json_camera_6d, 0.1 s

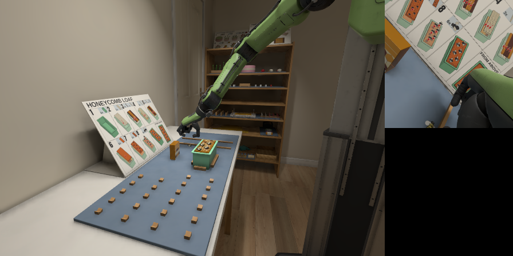R -17 48 922, 0 90 43, -99 -8 15, 21, tips 17 22 106, 17 72 107, 7 43 74, -10 40 66. Base. Camera 330, -1 -97 -25
{"arm": {"position": [-0.017, 0.048, 0.922], "rotation": [-0.170, 0.425, -0.889, -0.985, -0.075, 0.153], "gripper": 0.021, "thumb": [0.017, 0.022, 0.106], "index": [0.017, 0.072, 0.107], "middle": [0.007, 0.043, 0.074], "ring": [-0.010, 0.040, 0.066]}, "base": [0.000, 0.000, 0.000]}

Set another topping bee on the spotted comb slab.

{"arm": {"position": [-0.017, 0.051, 0.922], "rotation": [-0.173, 0.426, -0.888, -0.985, -0.076, 0.155], "gripper": 0.021, "thumb": [0.017, 0.022, 0.106], "index": [0.017, 0.072, 0.107], "middle": [0.007, 0.043, 0.074], "ring": [-0.010, 0.040, 0.065]}, "base": [0.000, 0.000, -0.001]}
